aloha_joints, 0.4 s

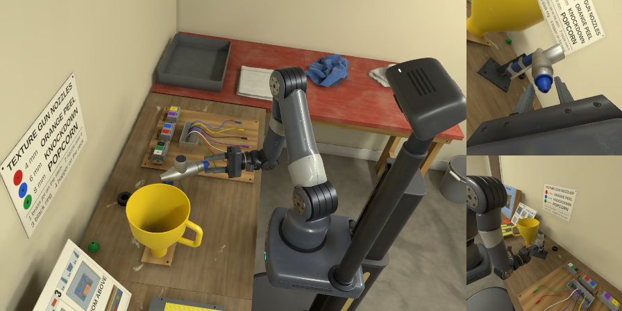R joints 60 51 121 103 85 -72, 416 -180 191, 96 29 -5, 10 -16 98, 42. Torso joints 592. Base. Camera 317 822 1186, 1 -73 -68, -99 -11 10
[1.042, 0.894, 2.106, 1.799, 1.490, -1.254, 0.38, 0.592, 0.000, 0.000, 0.000]

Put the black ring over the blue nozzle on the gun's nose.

[1.151, 0.884, 2.059, 1.661, 1.488, -1.233, 0.48, 0.592, 0.000, 0.000, 0.000]
